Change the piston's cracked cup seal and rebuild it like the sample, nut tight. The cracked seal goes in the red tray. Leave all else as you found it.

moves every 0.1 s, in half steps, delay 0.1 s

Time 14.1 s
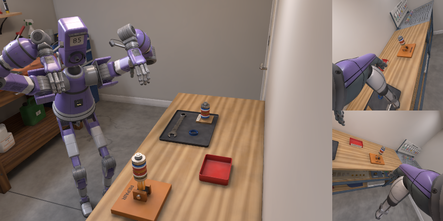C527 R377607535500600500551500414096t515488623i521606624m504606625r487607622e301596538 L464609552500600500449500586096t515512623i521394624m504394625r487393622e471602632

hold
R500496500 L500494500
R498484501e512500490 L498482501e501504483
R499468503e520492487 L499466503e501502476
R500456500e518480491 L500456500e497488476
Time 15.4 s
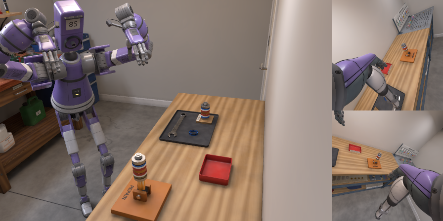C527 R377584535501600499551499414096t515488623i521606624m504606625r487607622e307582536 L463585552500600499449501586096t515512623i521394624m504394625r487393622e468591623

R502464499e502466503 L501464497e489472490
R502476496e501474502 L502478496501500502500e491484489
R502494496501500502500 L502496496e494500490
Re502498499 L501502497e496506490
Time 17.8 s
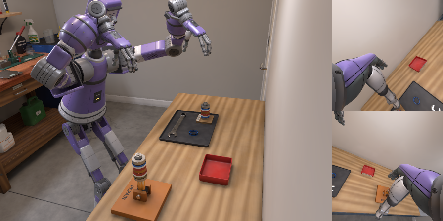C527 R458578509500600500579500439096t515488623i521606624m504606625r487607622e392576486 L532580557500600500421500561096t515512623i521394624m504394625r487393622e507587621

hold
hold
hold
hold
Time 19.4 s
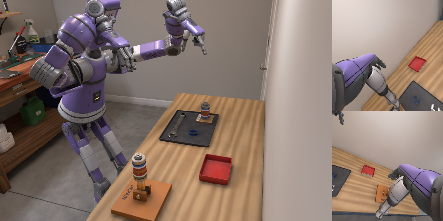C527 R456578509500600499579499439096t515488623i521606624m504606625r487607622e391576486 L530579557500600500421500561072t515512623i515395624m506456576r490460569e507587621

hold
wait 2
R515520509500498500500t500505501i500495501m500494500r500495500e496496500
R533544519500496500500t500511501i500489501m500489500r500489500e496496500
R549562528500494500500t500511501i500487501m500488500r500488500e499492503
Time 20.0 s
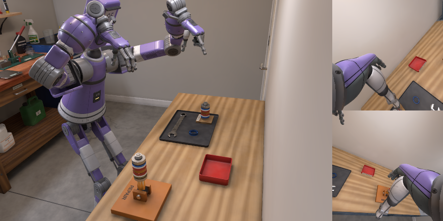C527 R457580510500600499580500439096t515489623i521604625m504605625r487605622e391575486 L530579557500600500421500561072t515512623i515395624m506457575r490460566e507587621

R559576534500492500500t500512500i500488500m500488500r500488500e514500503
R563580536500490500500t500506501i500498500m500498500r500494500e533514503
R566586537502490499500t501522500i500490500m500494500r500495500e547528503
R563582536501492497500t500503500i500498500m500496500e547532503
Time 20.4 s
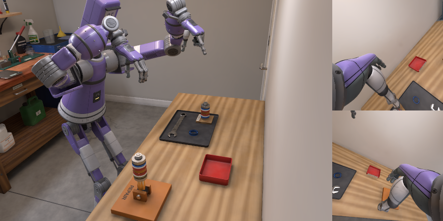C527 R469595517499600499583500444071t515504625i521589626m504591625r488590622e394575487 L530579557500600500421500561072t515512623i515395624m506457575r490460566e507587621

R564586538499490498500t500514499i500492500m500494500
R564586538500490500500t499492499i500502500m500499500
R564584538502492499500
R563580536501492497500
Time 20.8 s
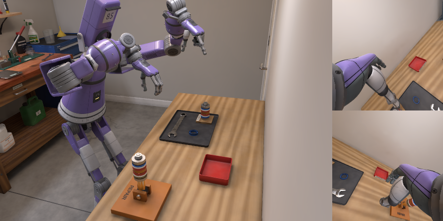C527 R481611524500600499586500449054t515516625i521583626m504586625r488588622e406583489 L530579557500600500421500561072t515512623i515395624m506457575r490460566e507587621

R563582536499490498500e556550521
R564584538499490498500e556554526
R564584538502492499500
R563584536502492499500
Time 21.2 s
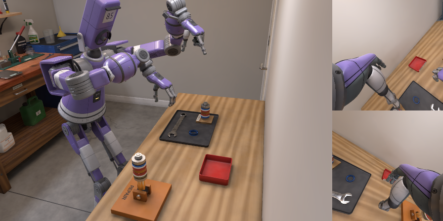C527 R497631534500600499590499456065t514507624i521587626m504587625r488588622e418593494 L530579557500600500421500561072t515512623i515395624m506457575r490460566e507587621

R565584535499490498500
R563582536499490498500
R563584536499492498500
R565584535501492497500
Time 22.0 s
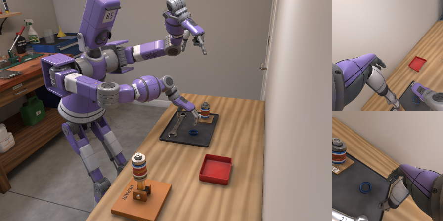C527 R524668550500600499595499468065t514506624i521587626m504587625r488588622e438612515 L530579557500600500421500561072t515512623i515395624m506457575r490460566e507587621

R535546518
R519522507500498500500
hold
R502498499
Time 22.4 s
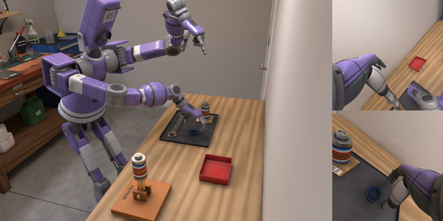C527 R532678554501600500596499472065t514506624i521587626m504587625r488588622e442618524 L530579557500600500421500561072t515512623i515395624m506457575r490460566e507587621

hold
hold
R500500500
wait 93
R499502503
R500510514
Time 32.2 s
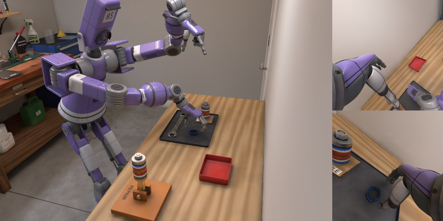C527 R532678554501600500596499472065t514506624i521587626m504587625r488588622e442618524 L530579557500600500421500561072t515512623i515395624m506457575r490460566e507587621

R501520528
R500528531e504528521
R501532523e498538520
R500532514
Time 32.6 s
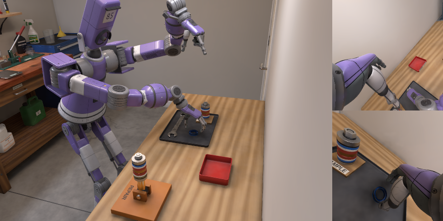C527 R532683560501600500596499472065t514506624i521587626m504587625r488588622e443621528 L530579557500600500421500561072t515512623i515395624m506457575r490460566e507587621

R500526504
R498518501
hold
hold
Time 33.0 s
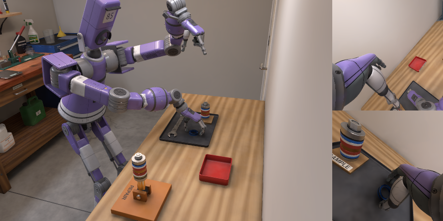C527 R532687561501600500596499472065t514506624i521587626m504587625r488588622e443626530 L530579557500600500421500561072t515512623i515395624m506457575r490460566e507587621

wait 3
R501502502
R500504500
R500508500
R500510500
R500510500
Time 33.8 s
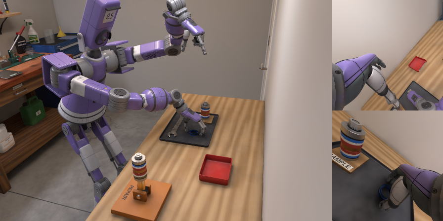C527 R532688561501600500596499472065t514506624i521587626m504587625r488588622e443626531 L530579557500600500421500561072t515512623i515395624m506457575r490460566e507587621

R500500500
Rt501500500m500501500
hold
hold
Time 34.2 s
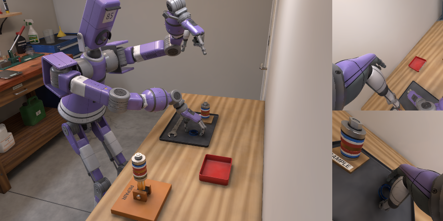C527 R532688561501600500596499472066t515506624i521587626m504587625r488588622e443626531 L530579557500600500421500561072t515512623i515395624m506457575r490460566e507587621

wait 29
Rt500505500i500498499m500496500r500496500
Rt500511500i500492499m500491500r500491500
Rt500513500i500488500m500488500r500488500
Rt500512500i500487500m500488500r500488500
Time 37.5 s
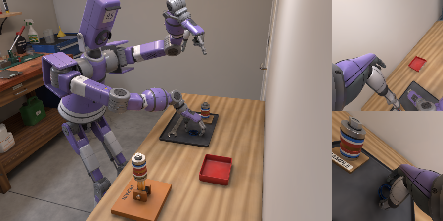C527 R532688561501600500596499472057t515511624i521583625m504583625r488584622e443626531 L530579557500600500421500561072t515512623i515395624m506457575r490460566e507587621

Rt500502500i500498500m500499500r500495500
Rt500509499i500498500m500500499r500498500
Rt501516497i500494499m500498499
Rt501516497i500492499m500496499
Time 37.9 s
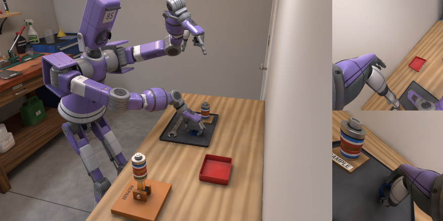C527 R532688561501600500596499472045t515517624i521577625m504577625r488574622e443626531 L530579557500600500421500561072t515512623i515395624m506457575r490460566e507587621

R500492500t501516497i499489498m500492499r500498500
R500468500i499488498r500497500
R499442498
R493426493500502500500i500489498
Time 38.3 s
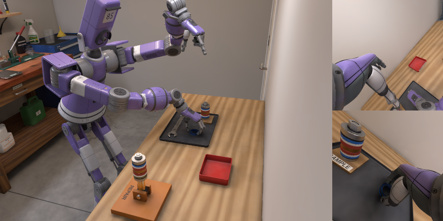C527 R532687561501600500596499472042t515519624i521576625m504577625r488572622e443625530 L530579557500600500421500561072t515512623i515395624m506457575r490460566e507587621

R480424480500506500500
R460438455500512500500
R440454434500518500500
R431464425500522500500
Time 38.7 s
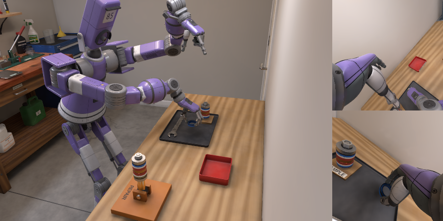C527 R527671556501600499595499468042t515519624i521576625m504577625r488571622e441617521 L530579557500600500421500561072t515512623i515395624m506457575r490460566e507587621

R431466425501522502500
R430468423501522502500e446488433
R429468422499522503500e442490437
R430470423499524503500
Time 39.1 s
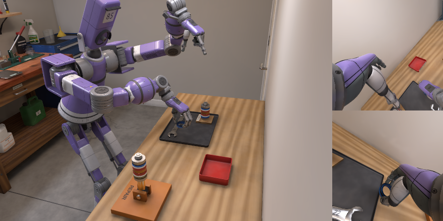C527 R513663540502600500588498453042t515519624i521576625m504577625r488571622e430613504 L530579557500600500421500561072t515512623i515395624m506457575r490460566e507587621

R429468422501524502500
R429470424501522502500
R428466423498524501500
R429468422498524501500
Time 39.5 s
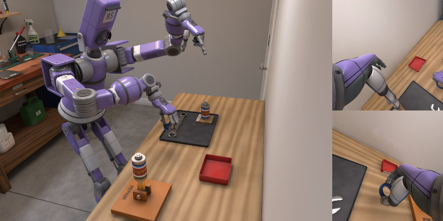C527 R497656523501600500579499438042t515519624i521576625m504577625r488571622e416610492 L530579557500600500421500561072t515512623i515395624m506457575r490460566e507587621

R429468422501524502500
R431468425501524502500
R431468425499524503500
R430468423498522501500
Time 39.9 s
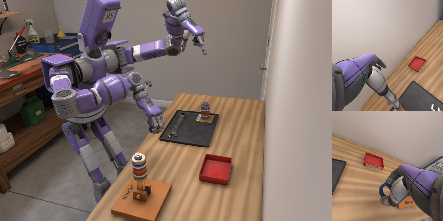C527 R482649506501600499566499425042t515519624i521576625m504577625r488571622e401606484 L530579557500600500421500561072t515512623i515395624m506457575r490460566e507587621

R429468422500522500500
R430468423501524502500
R430466423501524502500
R430468426498522501500
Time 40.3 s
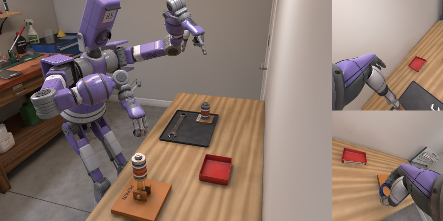C527 R467642489501600499552499415042t515519624i521576625m504577625r488571622e385603480 L530579557500600500421500561072t515512623i515395624m506457575r490460566e507587621

R431466425498522501500
R430466423500524500500
R429468424500524500500
R430468423500522500500
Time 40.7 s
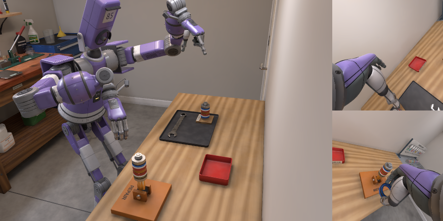C527 R452634473501600499537499407042t515519624i521576625m504577625r488571622e370601479 L530579557500600500421500561072t515512623i515395624m506457575r490460566e507587621

R431468425501522502500
R433468427499522503500
R440472434498518501500
R454478449497514499500
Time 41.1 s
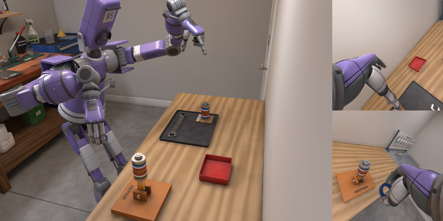C527 R437627456500600499521499402042t515519624i521576625m504577625r488571622e359600480 L530579557500600500421500561072t515512623i515395624m506457575r490460566e507587621

R470486467500510500500
R486494485
hold
R500500500498500501500
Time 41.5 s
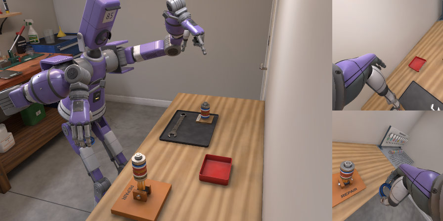C527 R430624448500600500514499401042t515519624i521576625m504577625r488571622e355599481 L530579557500600500421500561072t515512623i515395624m506457575r490460566e507587621

hold
hold
hold
B501498500
B502495500
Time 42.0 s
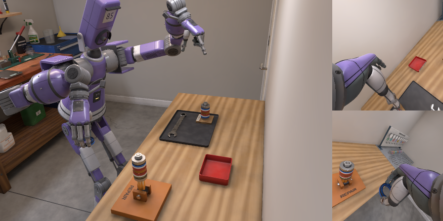C527 R430624448500600499514499401042t515519624i521576625m504577625r488571622e355599481 L530579557500600500421500561072t515512623i515395624m506457575r490460566e507587621

B505489500
B508483499
R500502496 B510478499
B511474499
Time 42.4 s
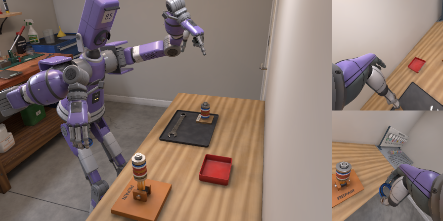C527 R429624444500600498513498401042t515519624i521576625m504577625r488571622e353599476 L529579553500600500421500561072t515512623i515395624m506457575r490460566e506587616

B513470499
B515468499
B516465499
B517463499
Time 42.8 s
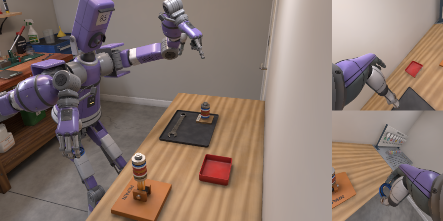C527 R425624431500600499513499401042t515519624i521576625m504577625r488571622e350599463 L526579539500600500421500562072t515512623i515395624m506457575r490460566e503587603

B517463499
B516465499
B515465499
B514468499
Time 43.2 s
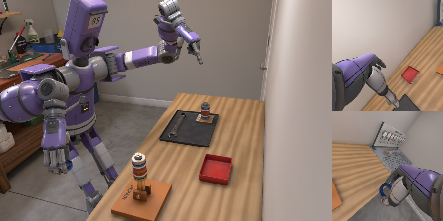C527 R421624415500600499513499401042t515519624i521576625m504577625r488571622e346599446 L522579523500600500421500562072t515512623i515395624m506457575r490460566e499587585

B513470499
B512474500
B510478500
B508483500
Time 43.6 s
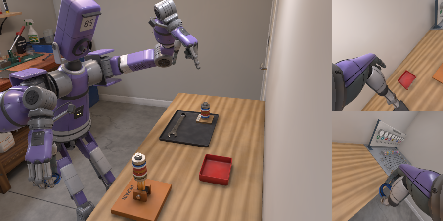C527 R416624399500600499513499401042t515519624i521576625m504577625r488571622e342599433 L518579507500600500421500562072t515512623i515395624m506457575r490460566e495587571

B505489499
B503494499
hold
hold
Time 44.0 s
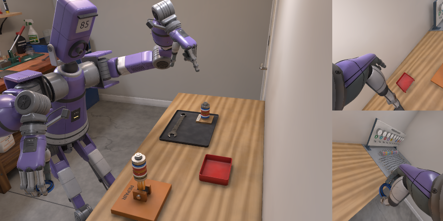C527 R415624393500600499512499401042t515519624i521576625m504577625r488571622e340599427 L516579501500600500422500562072t515512623i515395624m506457575r490460566e494587565

Ri499490498m501493498
hold
hold
hold
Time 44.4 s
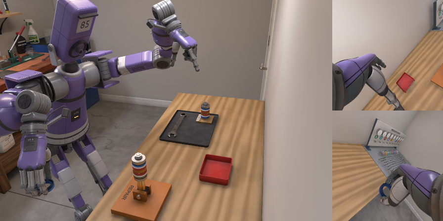C527 R415624393500600499512499401042t515519624i521576625m504576625r488571622e340599427 L517579501500600500422500562072t515512623i515395624m506457575r490460566e494587565

hold
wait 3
L483516485500502500500t500496501i500510502e502502506
L468536468500504500500t500490502e502502511
L454552453500504500500t500492501i500508501e502502511
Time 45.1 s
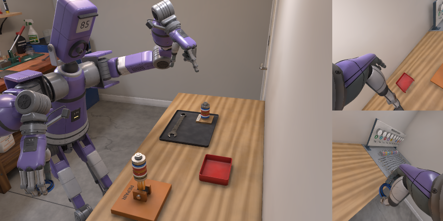C527 R415624393500600499512499401042t515519624i521575625m504576625r488571622e340599427 L515580500500600500422500563069t515511623i515397624m506457575r490460566e494587566

L443560444499506498500t500494500i500504500e501498509
L439568441500506500500t500496500e500506493
L436568439498508501500t500499500i500502500e498514475
L437568438498508501500t500492501i500508501m500500498r500500498
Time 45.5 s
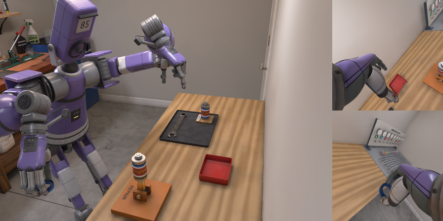C527 R415624393500600499512499401042t515519624i521575625m504576625r488571622e340599427 L506591490501600500424501565056t515502624i515406625m506457575r490460566e494587566

L437568438498508501500t500497500i500503500m500500499r500500499
L438568440498506501500t500500499i500497500r500500501
L437566438500506500500t500503499m500500501r500500501
L437568438500506500500
